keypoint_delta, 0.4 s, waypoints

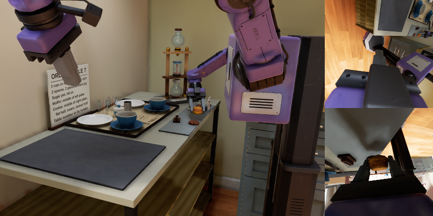R 192 407 1456, 5 73 -68, 100 0 7, 53. L -172 96 554, 15 85 51, 35 -53 77, 0. Base. Camera 464, 1 26 96, 100 -2 0

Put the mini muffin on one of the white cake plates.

R454438420515539550504539566 L500500499502498504499503497 B500500500
